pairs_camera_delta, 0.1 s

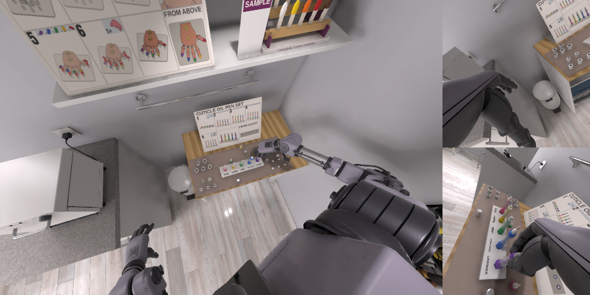R 242 48 893, 1 40 91, -99 -14 8, 10, tips 14 33 124, 21 56 125, 5 59 125, -12 42 56, -28 40 51. L -290 395 625, 0 40 92, 41 84 -36, 96, tips 15 12 123, 26 -105 124, 5 -106 125, -16 -106 122, -40 -102 103. Base. Camera 960, 0 -40 -92

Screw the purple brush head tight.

R: position x=-1 y=+1 z=+0 rotation rx=+0.5 ry=+8.7 rz=+21.3 grip=-10 thumb thumb_x=+2 thumb_y=+16 thumb_z=-5 index index_x=-1 index_y=-7 index_z=-3 middle middle_x=+0 middle_y=-9 middle_z=-4 ring ring_x=+0 ring_y=+2 ring_z=-1 little little_x=+0 little_y=+0 little_z=+0 | L: position x=+0 y=+0 z=+0 rotation rx=+0.0 ry=-0.1 rz=+0.0 thumb thumb_x=+0 thumb_y=+0 thumb_z=+0 | base forward=+0 left=+0 turn_left=+0.0
